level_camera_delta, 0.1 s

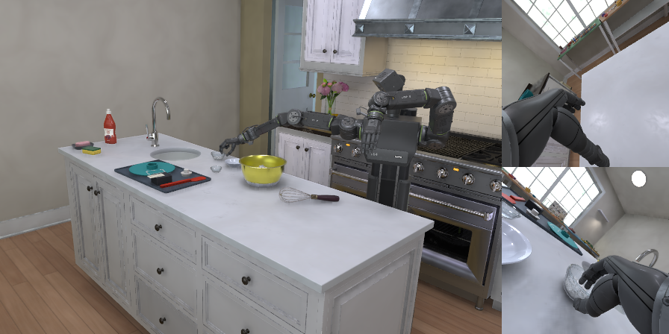R -140 676 2489, -46 88 -11, -86 -47 -21, 23, tips 12 22 104, 20 57 105, 5 57 105, -8 33 56, -18 33 50. L 476 436 1724, 0 100 0, 41 0 91, 81, tips 13 10 103, 18 -89 104, 3 -90 105, -11 -90 102, -24 -88 86. Base. Camera 711, 1 29 96, 100 -2 0

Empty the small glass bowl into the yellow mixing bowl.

R500500500500500500495t500503500i500497500m500497500l500500500 L500500500500500500500 B500500500
